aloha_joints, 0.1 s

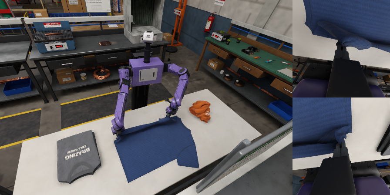R joints 106 6 -25 41 47 -95 0, 610 -408 895, -21 -2 -98, 13 -99 -1, 5. L joints 110 9 55 61 102 99 -164, 566 68 947, -21 -3 -98, 13 -99 0, 4. Torso joints 727. Base. Camera 1279 -454 1909, -69 27 -67, 31 95 7
[1.917, 0.165, 0.968, 1.071, 1.778, 1.737, -2.860, 0.04, 1.853, 0.113, -0.434, 0.709, 0.812, -1.657, 0.005, 0.06, 0.727, 0.000, 0.000, 0.000]

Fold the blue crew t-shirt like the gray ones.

[1.837, 0.091, 0.980, 0.859, 1.728, 1.834, -3.000, 0.01, 1.736, 0.161, -0.397, 0.477, 0.849, -1.806, 0.118, 0.07, 0.727, 0.000, 0.000, 0.000]
